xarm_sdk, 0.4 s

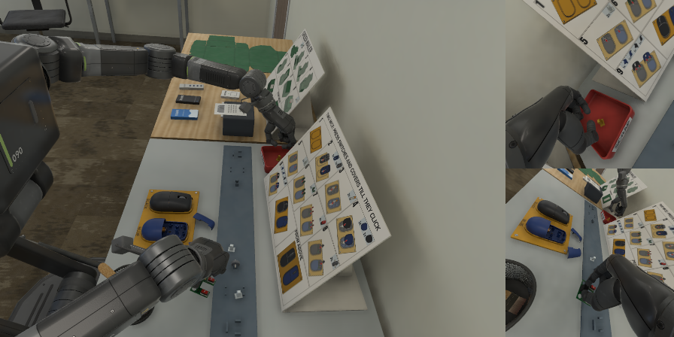R 468 -209 878, 0 0 -100, 37 93 0, 2, tips 15 34 124, 16 57 125, 7 45 63, -10 43 56, -22 41 51. L 675 275 855, 5 -3 -100, -91 41 -6, 5, tips 17 -32 106, 18 -61 108, 6 -43 74, -10 -40 66, -22 -39 59. Base. Camera 525 -576 1493, 6 76 -65, 100 -2 7
right.set_servo_cartesian([468.3, -209.1, 877.9, -179.9, 0.0, 158.1])
right.set_gripper_position(15)
right.move_thumb(15.4, 34.5, 123.8)
right.move_index(15.9, 57.3, 125.4)
right.move_middle(6.8, 45.0, 62.7)
right.move_ring(-10.1, 43.2, 55.9)
right.move_little(-21.8, 41.4, 51.2)
left.set_servo_cartesian([675.3, 275.4, 854.8, -176.5, -0.2, -114.0])
left.set_gripper_position(44)
left.move_thumb(17.3, -32.3, 106.4)
left.move_index(17.8, -61.5, 108.2)
left.move_middle(6.4, -43.1, 73.9)
left.move_ring(-10.0, -40.5, 66.1)
left.move_little(-21.7, -38.9, 59.4)
base.move(0.0, 0.0, 0.0)

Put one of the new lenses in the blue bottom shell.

right.set_servo_cartesian([467.6, -208.5, 878.4, -179.9, 0.1, 158.1])
right.set_gripper_position(0)
right.move_thumb(15.8, 42.5, 121.1)
right.move_index(16.9, 48.7, 122.6)
right.move_middle(6.7, 45.0, 63.0)
right.move_ring(-10.3, 43.5, 55.6)
right.move_little(-21.4, 41.4, 51.2)
left.set_servo_cartesian([593.0, 275.6, 856.3, -176.4, 0.0, -108.0])
left.move_thumb(17.3, -32.2, 106.8)
left.move_index(17.5, -61.4, 108.2)
left.move_middle(6.3, -43.3, 73.7)
left.move_little(-21.3, -39.3, 59.1)
base.move(-0.1, 0.1, 0.0)
